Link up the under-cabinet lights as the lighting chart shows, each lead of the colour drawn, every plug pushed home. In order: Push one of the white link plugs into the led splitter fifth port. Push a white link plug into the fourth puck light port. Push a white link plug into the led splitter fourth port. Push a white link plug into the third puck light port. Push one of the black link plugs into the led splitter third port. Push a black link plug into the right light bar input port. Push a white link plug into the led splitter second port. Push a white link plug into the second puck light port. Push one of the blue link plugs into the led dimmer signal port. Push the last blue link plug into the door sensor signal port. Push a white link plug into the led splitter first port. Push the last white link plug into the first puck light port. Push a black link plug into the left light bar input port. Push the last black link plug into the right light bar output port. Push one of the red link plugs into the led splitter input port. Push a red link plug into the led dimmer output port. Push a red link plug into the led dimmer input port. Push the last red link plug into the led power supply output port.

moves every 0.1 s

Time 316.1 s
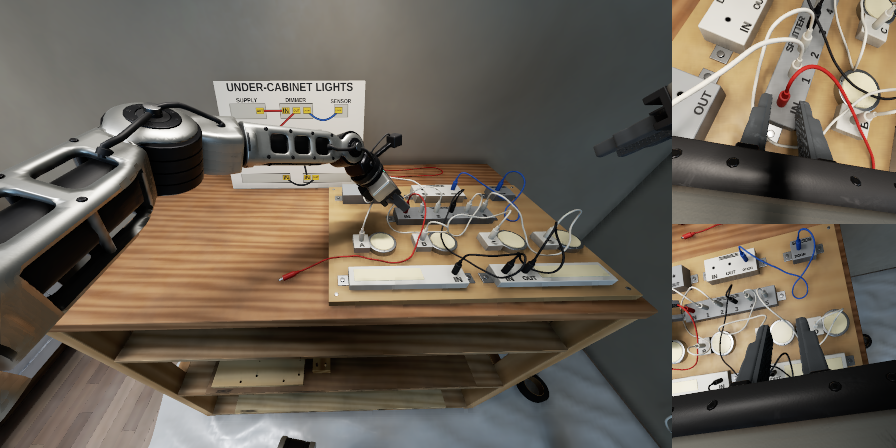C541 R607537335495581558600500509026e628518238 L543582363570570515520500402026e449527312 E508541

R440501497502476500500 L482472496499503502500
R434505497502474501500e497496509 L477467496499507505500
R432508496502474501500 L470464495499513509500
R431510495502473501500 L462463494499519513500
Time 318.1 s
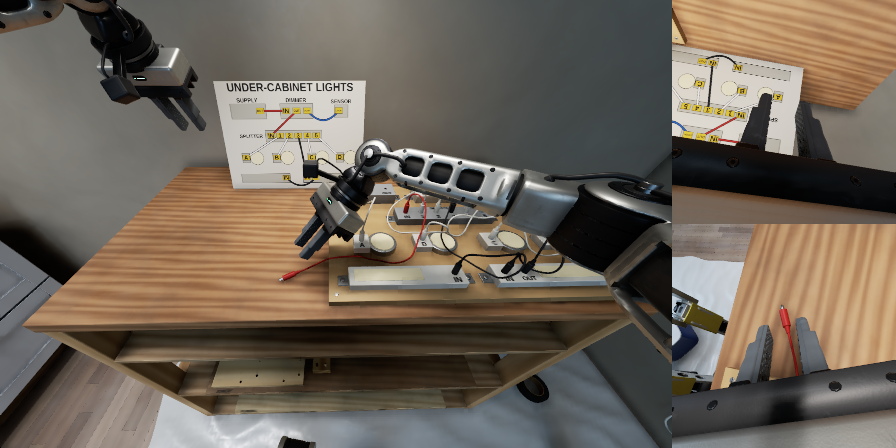C541 R483584323438573472459500591026e575540293 L428537365505587549400500509026e391505280 E508541

R493527499500492501500 L469503503512517499500
R498516499 L482503502508511499500
R500507500 L492502501
hold
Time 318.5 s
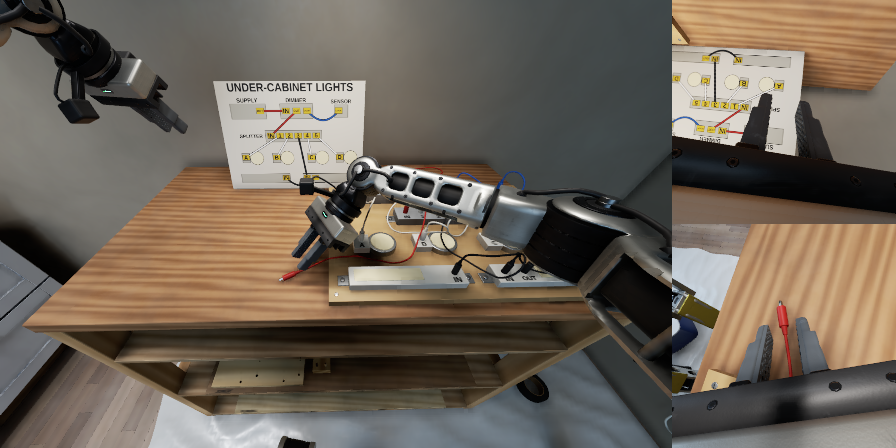C541 R481591323438572469455500589026e571545294 L421538365513582556403500523026e383513272 E508541

L500500500500500500500
hold
hold
R495503497501500499500
R490506494
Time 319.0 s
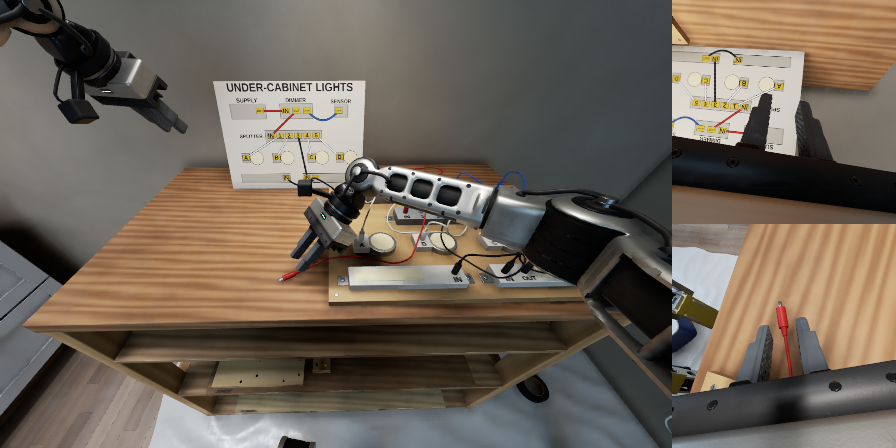C541 R480592322439573469455499589026e570545294 L421538365513582556403500523026e383514272 E508541

R487510492
R488513492500501499500
R492513494
R497510498
